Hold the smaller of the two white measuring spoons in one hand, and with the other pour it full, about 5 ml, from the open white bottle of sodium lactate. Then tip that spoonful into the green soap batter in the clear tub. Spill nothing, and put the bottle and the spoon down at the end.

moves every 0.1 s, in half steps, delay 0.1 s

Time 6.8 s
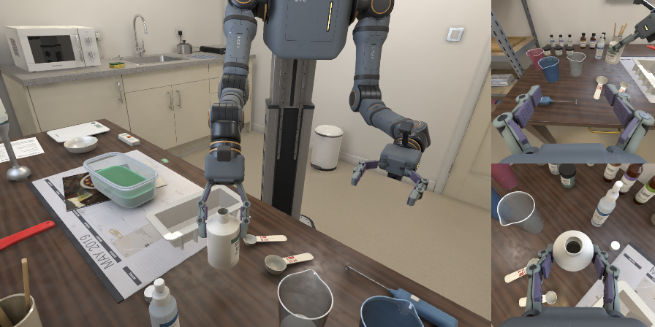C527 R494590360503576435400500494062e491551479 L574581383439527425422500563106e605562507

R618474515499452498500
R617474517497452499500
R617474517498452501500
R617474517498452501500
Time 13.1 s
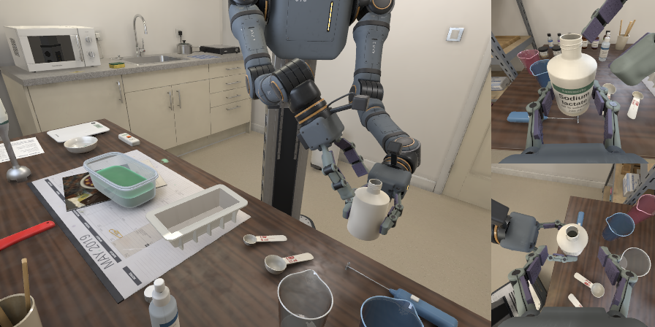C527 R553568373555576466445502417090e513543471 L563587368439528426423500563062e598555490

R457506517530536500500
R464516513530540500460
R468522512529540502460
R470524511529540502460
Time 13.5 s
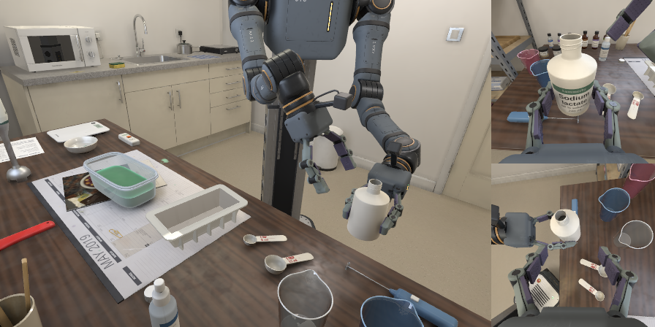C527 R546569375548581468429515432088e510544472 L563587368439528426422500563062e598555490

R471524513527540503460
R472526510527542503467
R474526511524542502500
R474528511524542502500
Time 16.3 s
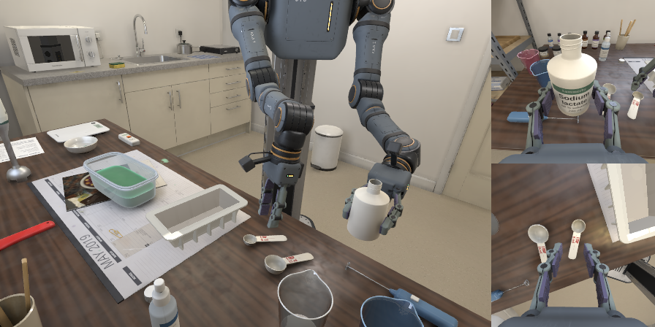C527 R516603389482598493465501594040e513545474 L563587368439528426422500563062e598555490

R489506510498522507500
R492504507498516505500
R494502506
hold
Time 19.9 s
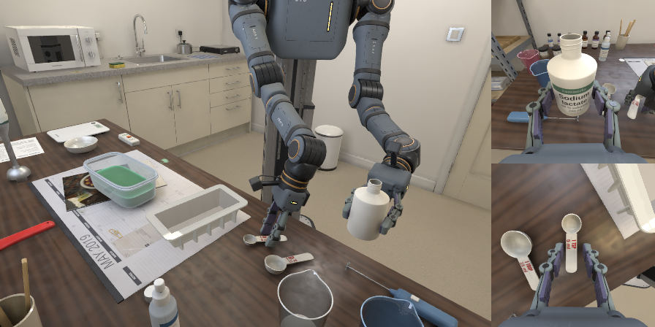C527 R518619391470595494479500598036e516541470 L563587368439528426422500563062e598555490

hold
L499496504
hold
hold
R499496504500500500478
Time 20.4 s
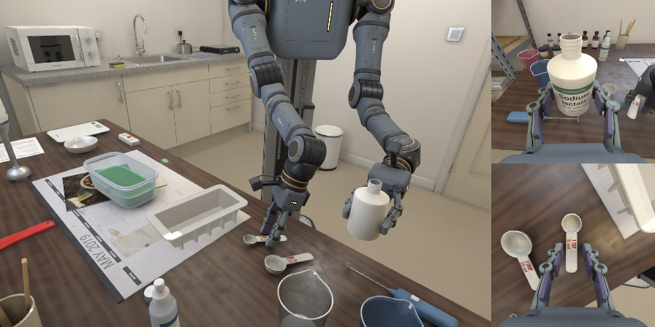C527 R518619391470595494479500598036e516541471 L563587368439528426422500563062e598555490

hold
hold
hold
R499496503
hold
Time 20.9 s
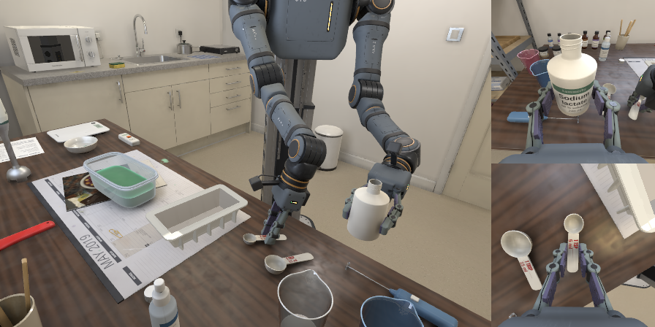C527 R518619391470595494479500598020e516542471 L563587368439528426422500563062e598555490

hold
R499496504500500500492
hold
hold
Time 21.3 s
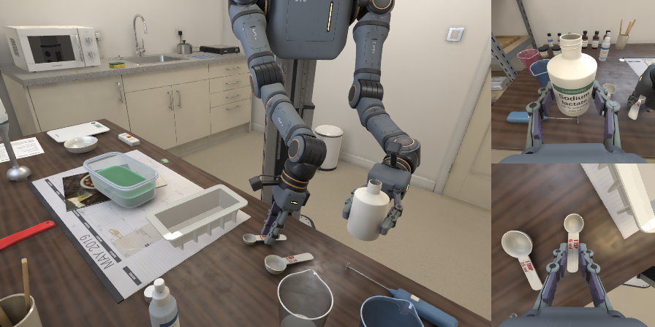C527 R518618391470595494479500598020e516541471 L563587368439528426422500563062e598555490

hold
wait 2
R492474501501500496500
R485448499501500491500
R478420497502498489500
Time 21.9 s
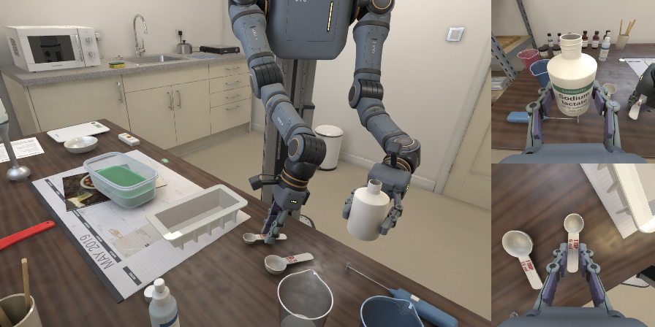C527 R517617391471595494479500598020e516542471 L563587368439528426423500563062e598555490

R476412498504494488500
R483418495505480490500
R494434494505466490500
R502452495505456490500
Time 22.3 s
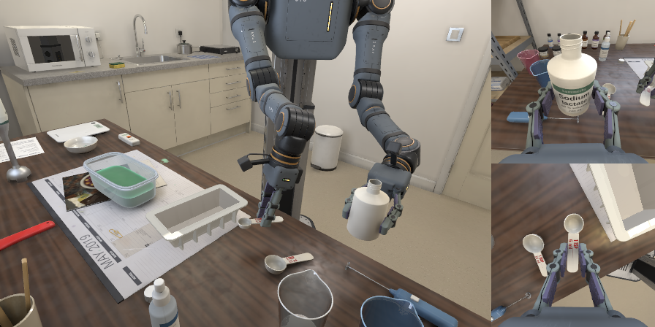C527 R514603390478597494473500596020e513545474 L563587368439528426423500563062e598555490

R507462495505452490500 L501496502
R509468497503452490500 L501492497494502494500
R511470496503452490500 L502486493489502487500
R512472498501452491500 L503480486482504479500
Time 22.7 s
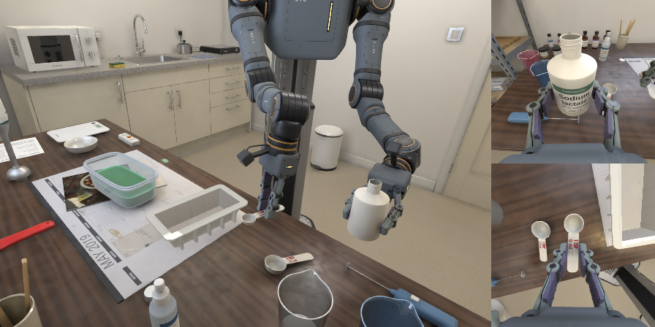C527 R515597388486599491447500585020e512546474 L563587367439528425423503564062e598555490

R510474498499452492500 L504478482476506475500
R510476498499452492500 L503474480472508470500
R512476498497452492500 L505472477470508468500
R512476498497452492500 L505470477470506468500
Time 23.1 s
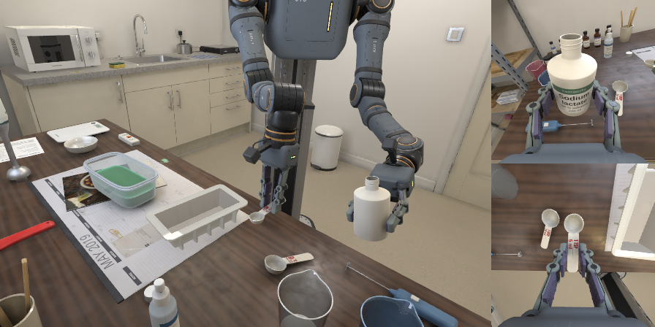C527 R517593388494599488425503566020e511547475 L563584364441526424427523564062e598554488

R513474500495452493500 L504474475470506468500
R513476500495452493500 L506472475470508468500
R515474499494452494500 L505472477471508466500
R515476499492452496500 L506472476471508466500
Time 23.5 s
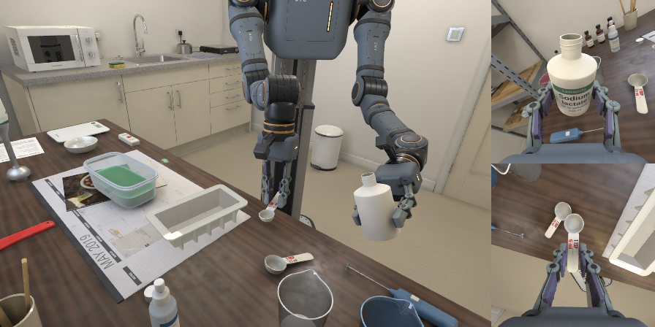C527 R519589387502599485410508542020e510547475 L564580359442523422437548561062e598552484

R515476499492452496500 L505474477471506466500
R513476500490452497500 L503474480470506468500
R513474500490452495500 L502476487470506468500
R513474502488452496500 L498478494470504470500
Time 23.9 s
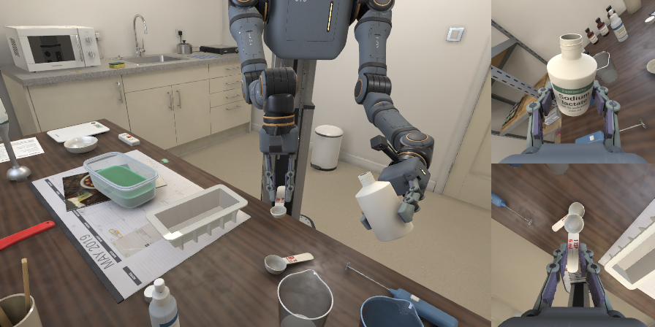C527 R522585386509598482402511514020e509548476 L565576354443521420451569553062e599549481

R515476501489452498500 L496482501471502472500
R515476501489452498500 L494486506475500477500
R515476501489452498500 L495488508479500482500
R515474501487454498500 L496490508484500486500
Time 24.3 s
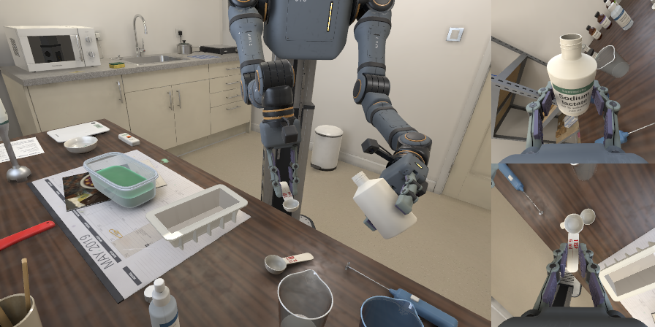C527 R524581386516596479402513485020e509548476 L564574354445516418464584541062e598549481

R515474501485454499500 L496492508488500491500
R517474500485454499500 L498494507494500494500
R519474500482454498500
R519474500482454498500
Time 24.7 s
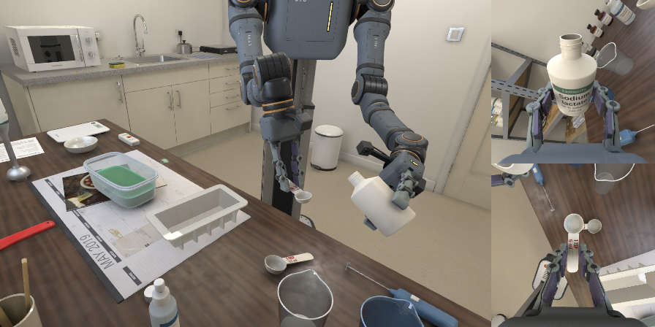C527 R527577385523594476410511458020e508549477 L564573354446514417468588535062e597550482

R521474499483454500500 L499496503
R523474498483456500500
R525476493483460500500
R530480489483466500500
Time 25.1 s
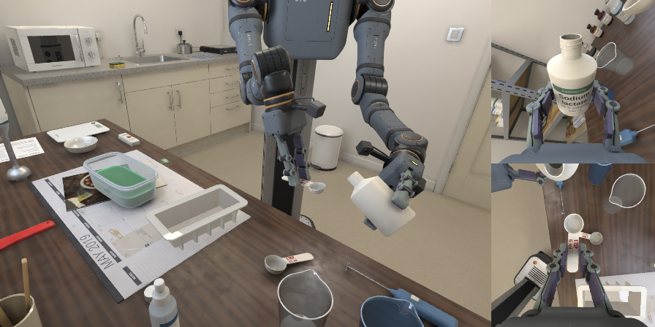C527 R530573385530592474425506434020e508549476 L563573354446514417469588535062e597550482

R536482483487472500500
R537486480492482501500
R534490481
R521496488
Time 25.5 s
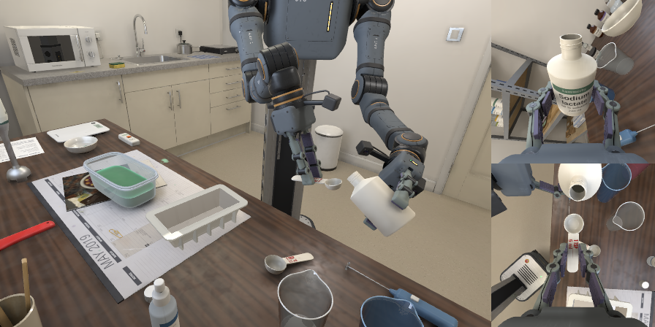C527 R536571381534590473436501423020e510547474 L563573354446514417469588535062e597550482

hold
R501498502498500501500
hold
hold
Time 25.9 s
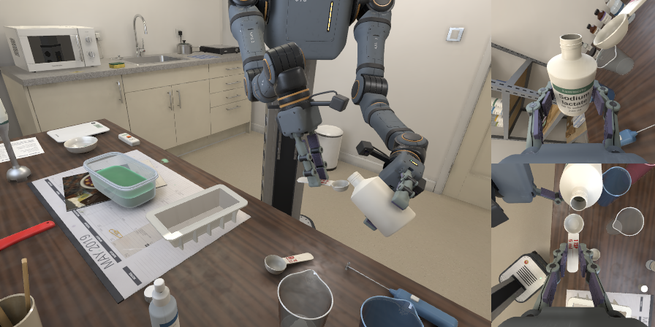C527 R538571380534590472436500423020e511545473 L563573354446514417469588535062e597550482

hold
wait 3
L500494506
hold
L499494504
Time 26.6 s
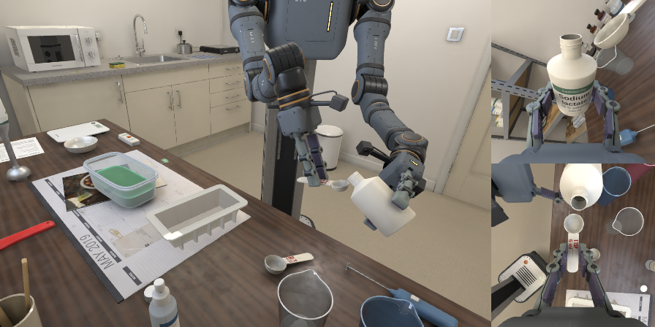C527 R538571380534590472436500423020e511545473 L564573354446514417469588535062e597550482

hold
L499494503
hold
L499494504
R501496504501500504500 L496492508494500496500
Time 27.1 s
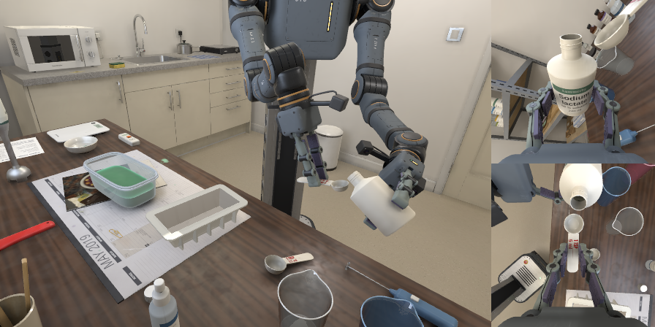C527 R538571380534590472436500423020e511545473 L563573354446514417469588535062e597550482

R501494504504500505500 L495490510491500493500
R501492502506500511500 L494488513488500490500
R501490502507500514500 L494488513487500488500
R501488502508500516500 L494488513487500488500
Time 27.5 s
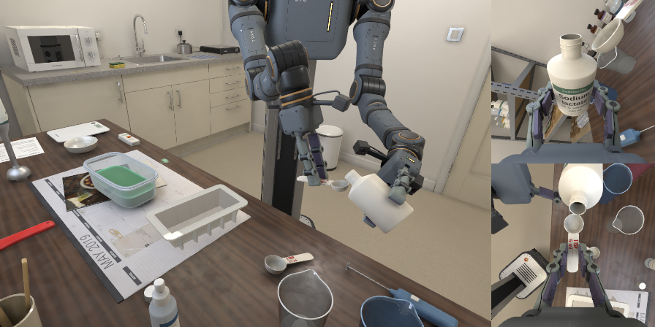C527 R538570380530592474436499423020e512544472 L563572356447512416473591531062e596551484

R501488504508500516500 L495486510487500488500
R501490502508500516500 L496488508488502491500
R501490502508500516500 L498488505491502493500
R501490502507500512500
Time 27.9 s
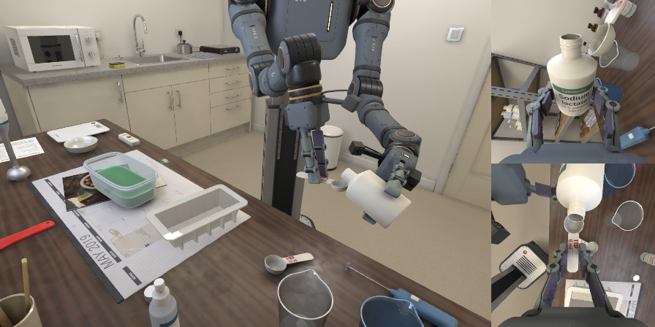C527 R538569380521595479437497423020e515540469 L562570357447510416479595524062e595552486

R501492502506500511500 L501492502497500497500
R499492504505500507500
R499494504505500507500 L499494504
hold
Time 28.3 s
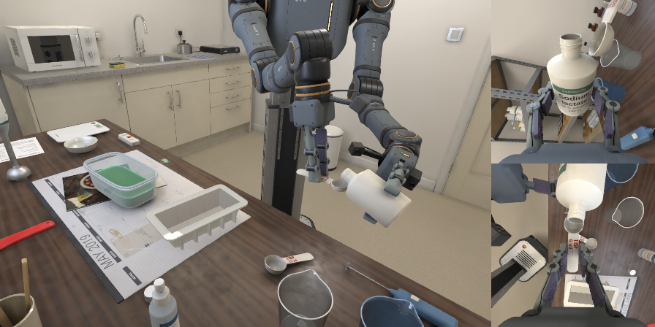C527 R539568380515597483437496423020e517537467 L562570356447509416481596522062e595552486

hold
hold
hold
hold
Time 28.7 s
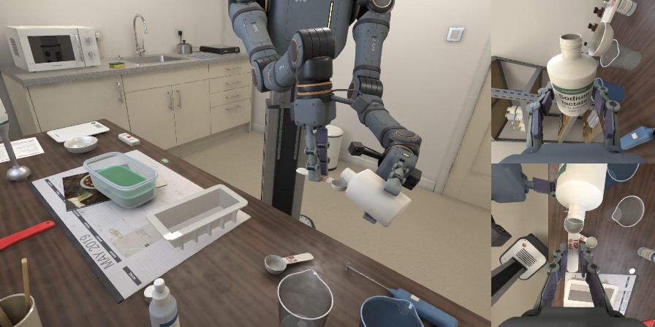C527 R539567380514598484437496423020e517536466 L562570357447509416481596522062e595552486

hold
R501500502
hold
hold
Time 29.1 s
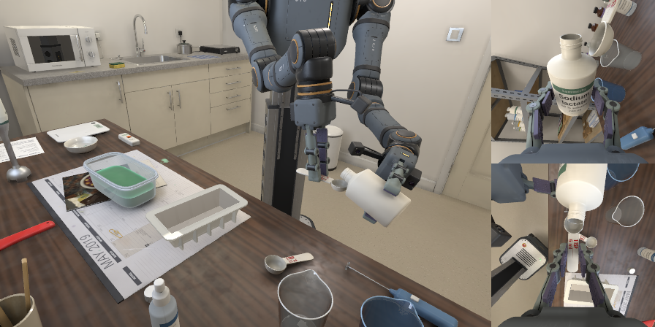C527 R539568380514598484437496422020e517536466 L562570357447509416481596522062e595552486

hold
hold
hold
hold
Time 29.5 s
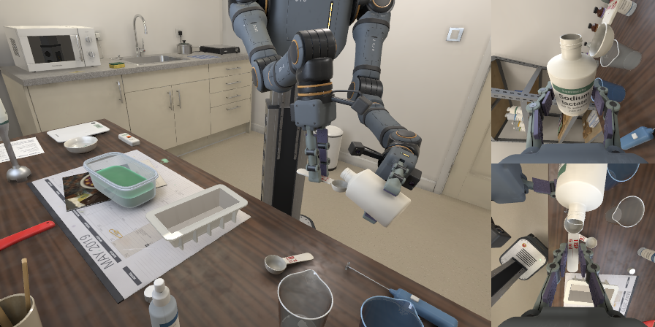C527 R539568379514598484437496423020e517536466 L562570357447509416481596522062e595552486

hold
hold
L503494501497500497500
L504492499494500496500
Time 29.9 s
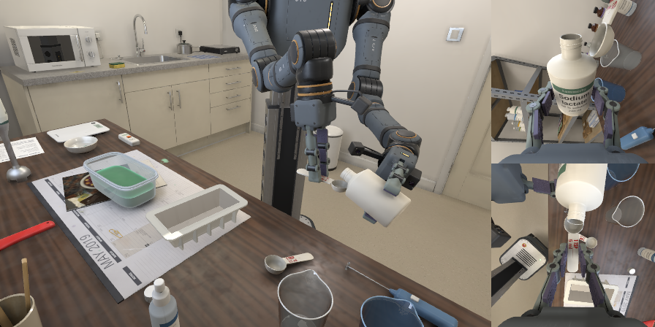C527 R539568379514598484437496423020e517536466 L562570357447509416481596522062e595552486

L508492497491500493500
L508492497491500493500
L506490498491500493500
L503488501493500492500
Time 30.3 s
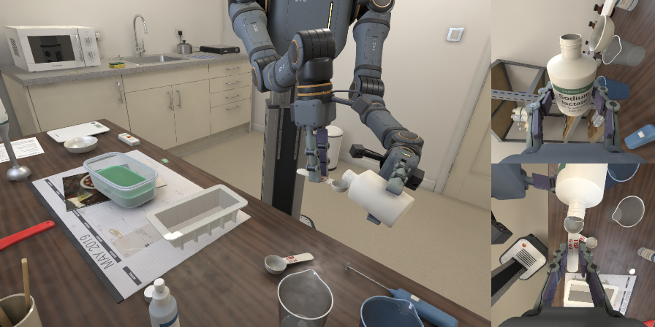C527 R539568379514598484437496423020e517536466 L563569356448507415485597518062e596552485

L499488503494500494500
L499490504
hold
hold
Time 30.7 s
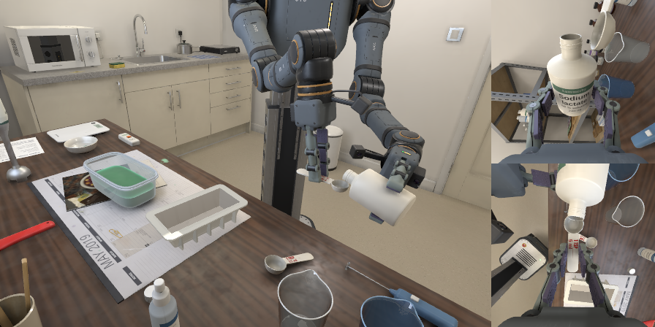C527 R539568380514598484437496423020e517536466 L563568355448506415488598514062e596552485

hold
L499494503499500498500
hold
L499494503497500499500
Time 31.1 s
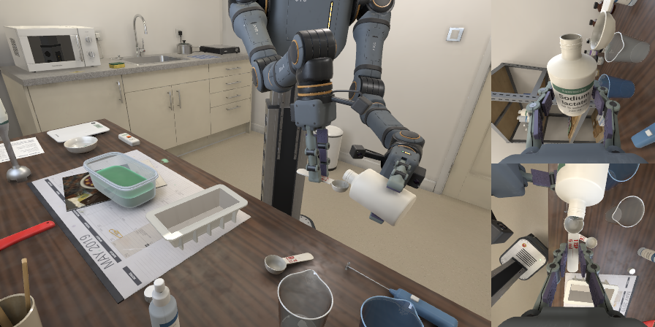C527 R539568379514598484437496423020e517536466 L563568355448506415488598514062e596552485

L499494504
hold
hold
hold
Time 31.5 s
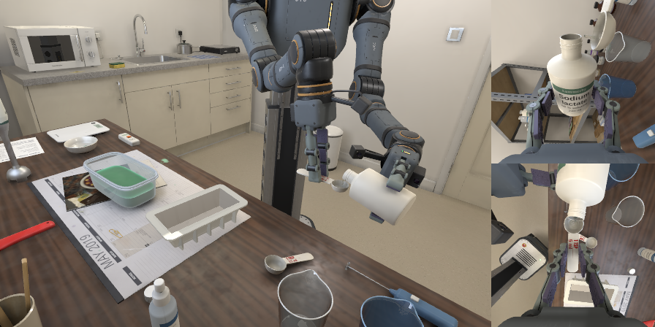C527 R539568379514598484437496423020e517536466 L563568355448506415489598513062e596552485

hold
hold
hold
hold
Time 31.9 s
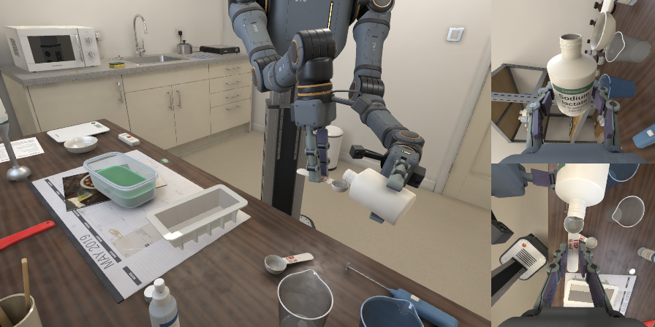C527 R539568379514598484437496423020e517536466 L563568355448506415489598513062e596552485

hold
hold
hold
hold
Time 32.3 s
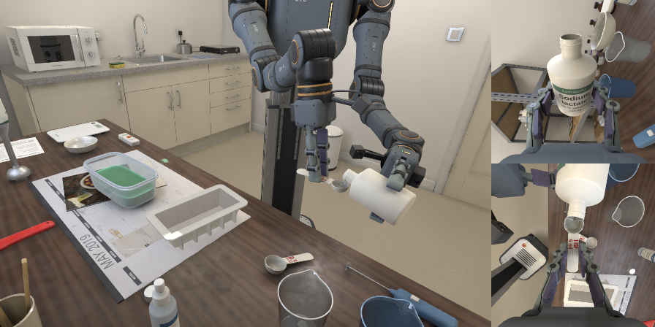C527 R539568379514598484437496423020e517536466 L563568355448506415489598513062e596552485

hold
hold
hold
L499498503503500503500
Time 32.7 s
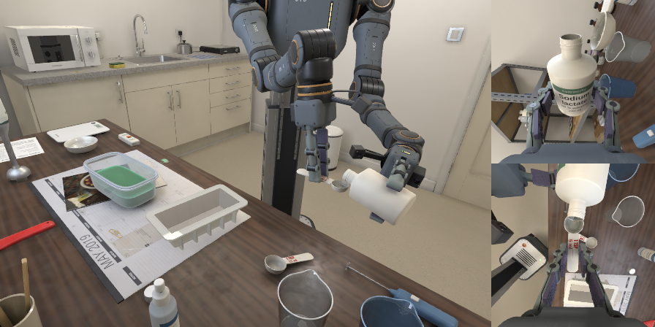C527 R539568379514598484437496423020e517536466 L563568355448506415489598513062e596552485

L499502504506500504500
L499502504506500506500
L499502504506500506500
hold
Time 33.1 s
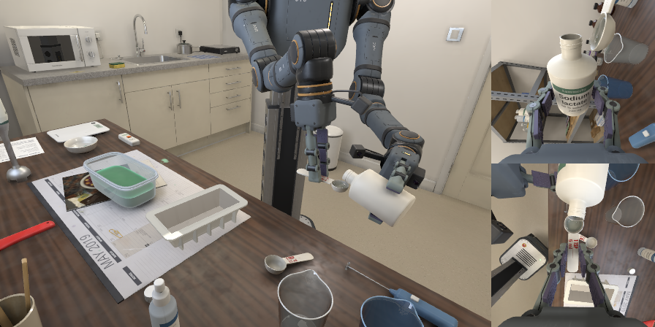C527 R539568379514598484437496423020e517536466 L563569356448507415486598516062e596552485

hold
hold
hold
hold
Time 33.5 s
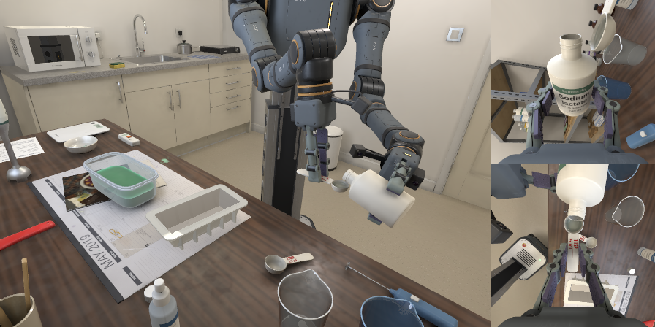C527 R539568379514598484437496423020e517536466 L563569356448507415485597518062e596552485

hold
hold
hold
L501494504497500499500
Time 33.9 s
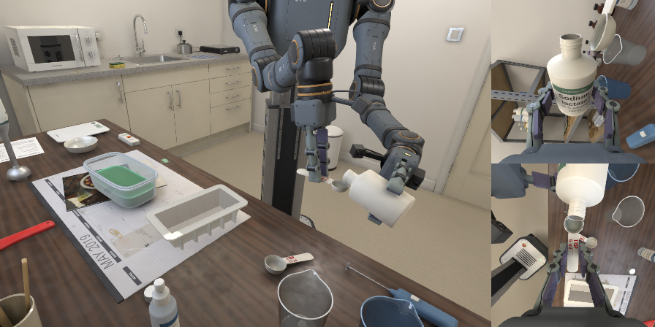C527 R539568379514598484437496423020e517536466 L563569355448507415485597518062e596551485

L501492502494500496500
L501490502494500494500
L501490502
L499490504497500497500
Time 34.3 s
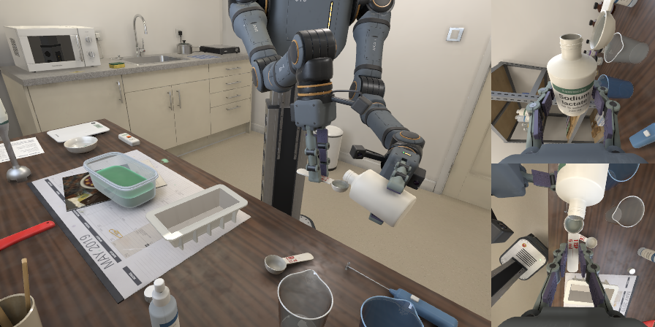C527 R539568379514598484437496423020e517536466 L563569355448506415487598515062e596551485

hold
L499494504497500499500
hold
L499498503501500502500
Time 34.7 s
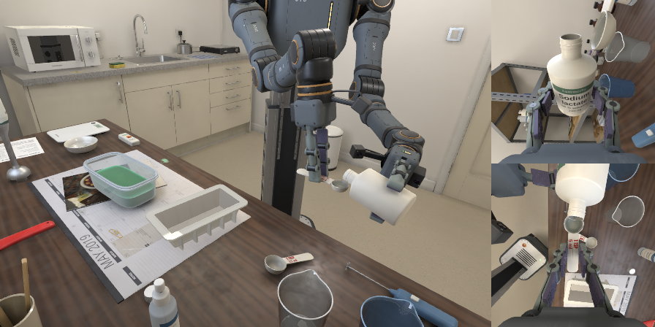C527 R539568380514598484437496423020e517536466 L563568355448506415488598514062e596552485

L499502504504500505500
L499504504506500506500
L499502504506500506500
L499500504506500504500
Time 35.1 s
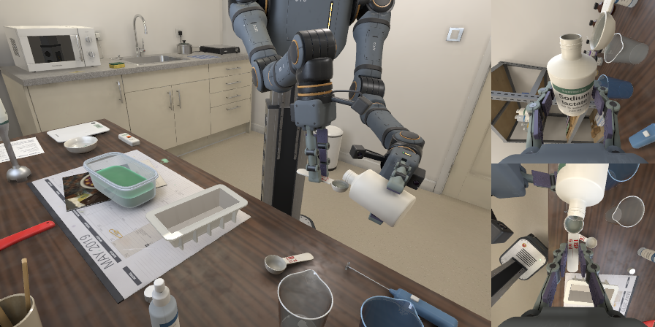C527 R539568379514598484437496423020e517536466 L563569355448507415486598516062e596551485

hold
hold
hold
hold
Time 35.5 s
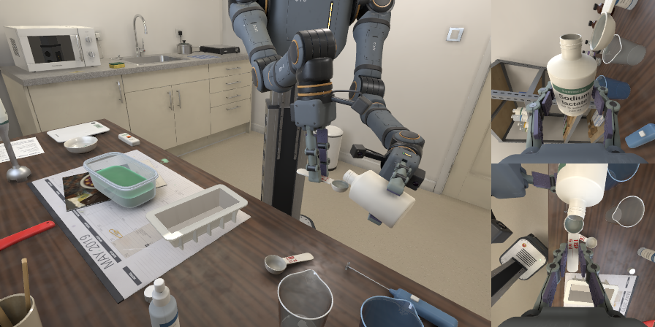C527 R539568379514598484437496423020e517536466 L563569356448508415485597518062e596551485

hold
hold
hold
hold
